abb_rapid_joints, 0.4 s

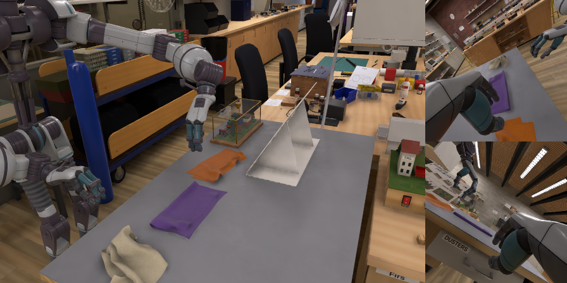R joints 43 60 -93 123 -50 -74 112, 518 -215 875, 69 -1 -72, 72 -1 69, 30, tips 21 33 153, 30 83 154, 6 83 154. L joints 77 34 -77 77 98 -58 -42, 758 67 999, 0 -1 -100, -24 97 0, 42, tips 21 -27 153, 30 -89 155, 6 -89 154. Torso joints 567. Base. Camera 1278 -838 1506, -41 80 -44, 90 44 -3
T_ROB_R: MoveAbsJ [43.2,60.1,-93.4,122.6,-50.2,-73.7,112.3], vmax, fine, tool0;
T_ROB_R: g_MoveTo 29.7;
T_ROB_R: Set_thumb [21.4,32.8,153.1];
T_ROB_R: Set_index [29.8,83.1,154.4];
T_ROB_R: Set_middle [6.0,82.8,154.4];
T_ROB_L: MoveAbsJ [77.3,34.2,-76.7,77.4,97.5,-58.5,-41.7], vmax, fine, tool0;
T_ROB_L: g_MoveTo 41.6;
T_ROB_L: Set_thumb [20.9,-27.1,153.3];
T_ROB_L: Set_index [29.8,-88.8,154.8];
T_ROB_L: Set_middle [5.8,-89.3,154.4];
Set_torso [566.7];
Set_base [0.0,0.0,0.0];

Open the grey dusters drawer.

T_ROB_R: MoveAbsJ [37.6,53.3,-95.1,108.0,-68.9,-79.9,124.1], vmax, fine, tool0;
T_ROB_R: Set_thumb [21.5,32.8,153.1];
T_ROB_L: MoveAbsJ [77.1,34.1,-76.7,77.2,97.6,-58.5,-41.9], vmax, fine, tool0;
T_ROB_L: g_MoveTo 41.9;
T_ROB_L: Set_thumb [21.0,-26.8,153.3];
T_ROB_L: Set_index [29.8,-88.7,154.8];
T_ROB_L: Set_middle [5.9,-89.7,154.4];
